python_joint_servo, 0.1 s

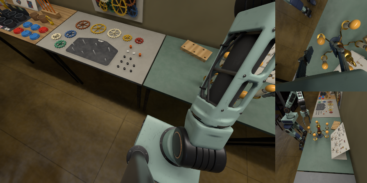R joints -16 42 -76 97 42 75 159, 427 -276 264, 1 0 -100, 73 69 0, 70. Torso joints 368. Base. Camera -24 161 683, 40 18 -90, 42 -91 0
arm.servo_j([-0.277, 0.725, -1.321, 1.689, 0.730, 1.314, 2.768])
arm.gripper.move(0.070)
torso.move(0.368)
base.move(0.000, 0.000, 0.000)

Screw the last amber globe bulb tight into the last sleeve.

arm.servo_j([-0.268, 0.676, -1.323, 1.624, 0.671, 1.382, 2.699])
